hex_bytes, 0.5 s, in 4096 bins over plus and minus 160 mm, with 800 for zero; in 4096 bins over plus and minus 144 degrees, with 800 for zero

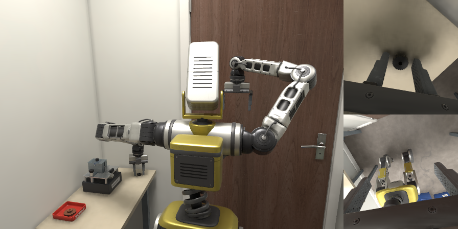R 302 242 1152, 0 100 0, 96 0 -29, 110. L -217 689 1391, 0 100 0, 99 0 16, 40. Base. Camera 707, -1 23 97, 100 2 0

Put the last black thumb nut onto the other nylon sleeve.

8008008008008008000008017FE7B6800800800FF6800800800
